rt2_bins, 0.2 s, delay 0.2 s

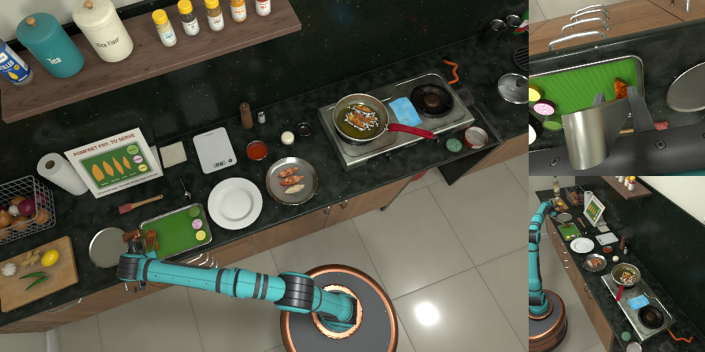R 434 725 130, 30 4 -95, -13 99 0, 27. Base. Camera 76 264 1498, 39 -5 -92, -25 -97 -6

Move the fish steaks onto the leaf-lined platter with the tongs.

0 128 128 136 128 128 128 194 128 128 128
